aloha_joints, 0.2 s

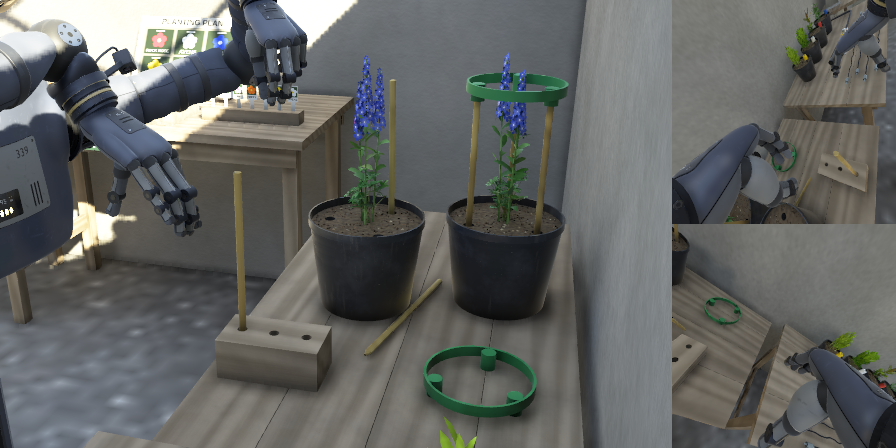R joints 115 36 -81 124 83 -97 86, 433 -83 355, 0 0 -100, 100 0 0, 96, tips 15 -12 123, 21 106 124, 4 106 125, -13 107 122, -28 104 102. L joints 108 58 -59 109 102 -95 23, 444 218 449, 0 0 -100, -82 57 0, 27, tips 15 -26 124, 24 -68 125, 7 -68 125, -10 -41 66, -21 -39 60. Torso joints 576. Base. Camera 981 -790 686, -36 86 -37, 92 39 0
[1.884, 1.013, -1.033, 1.904, 1.781, -1.655, 0.397, 0.28, 0.015, -0.026, 0.124, 0.024, -0.068, 0.125, 0.007, -0.068, 0.125, -0.010, -0.041, 0.066, -0.021, -0.039, 0.060, 2.013, 0.633, -1.408, 2.162, 1.457, -1.696, 1.509, 1.00, 0.015, -0.012, 0.123, 0.021, 0.106, 0.124, 0.004, 0.106, 0.125, -0.013, 0.107, 0.122, -0.028, 0.104, 0.102, 0.576, 0.000, 0.000, 0.000]

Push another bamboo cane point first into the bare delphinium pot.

[1.857, 0.966, -1.050, 2.020, 1.760, -1.592, 0.509, 0.28, 0.015, -0.026, 0.124, 0.024, -0.068, 0.125, 0.007, -0.068, 0.125, -0.010, -0.041, 0.066, -0.022, -0.039, 0.059, 2.013, 0.632, -1.409, 2.161, 1.457, -1.696, 1.509, 1.00, 0.015, -0.012, 0.123, 0.021, 0.106, 0.124, 0.004, 0.106, 0.125, -0.013, 0.107, 0.122, -0.028, 0.104, 0.102, 0.575, 0.000, 0.000, 0.000]
